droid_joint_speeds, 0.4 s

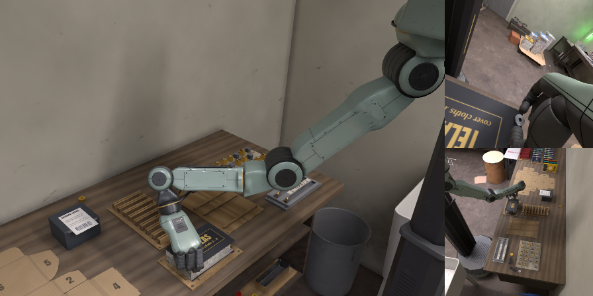R joints -55 39 50 33 -108 -117, 311 499 48, 0 0 -100, -100 5 0, 15, tips 23 32 128, 23 80 130, 8 53 89, -13 49 79. Torso joints 756. Base. Camera -426 928 899, 71 -51 -48, -57 -82 3

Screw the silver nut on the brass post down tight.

[0.00, 0.00, 0.00, 0.00, 0.00, 0.00, 0.94, 0.000, 0.012, 0.000, 0.001, -0.019, 0.000, 0.000, 0.000, 0.000, 0.000, 0.000, 0.000, 0.000, 0.000, 0.000, 0.000]
